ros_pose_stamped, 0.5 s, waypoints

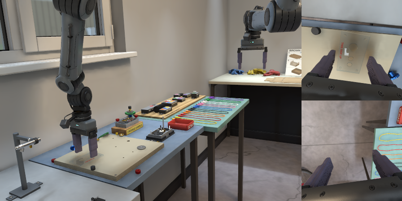R 508 -95 1099, 0 0 -100, 0 100 0, 94. L -53 440 851, 0 0 -100, 23 97 0, 75. Base. Camera -828 -188 1239, 89 40 -21, 40 -91 -6
right_pose: {position: {x: 0.5076, y: -0.0953, z: 1.0995}, orientation: {x: 0.000, y: 1.000, z: 0.000, w: 0.000}}
right_gripper: {position: 0.0940}
left_pose: {position: {x: -0.0533, y: 0.4402, z: 0.8512}, orientation: {x: -0.116, y: -0.993, z: -0.001, w: 0.001}}
left_gripper: {position: 0.0754}
base: {forward: 0.0000, left: 0.0000, turn_left: 0.000}

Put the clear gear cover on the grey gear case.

right_pose: {position: {x: 0.5079, y: -0.0955, z: 1.0993}, orientation: {x: 0.000, y: 1.000, z: 0.000, w: 0.000}}
left_pose: {position: {x: -0.0518, y: 0.4400, z: 0.8330}, orientation: {x: -0.114, y: -0.993, z: -0.001, w: 0.002}}
base: {forward: 0.0004, left: 0.0004, turn_left: -0.001}
